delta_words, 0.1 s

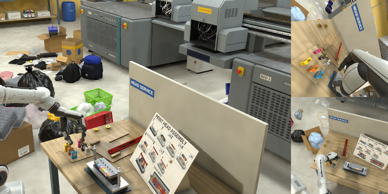R -336 926 1605, 27 89 -38, 82 -1 58, 27, tips 21 32 176, 22 99 178, 9 61 105, -14 57 94, -30 56 85. Base. Camera 1055, 1 39 92, 100 -3 0

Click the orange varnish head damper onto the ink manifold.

R left 35 down 12 away 35 tipleft 1 open 1t500502500i500499500m499500500r500499500l500500499
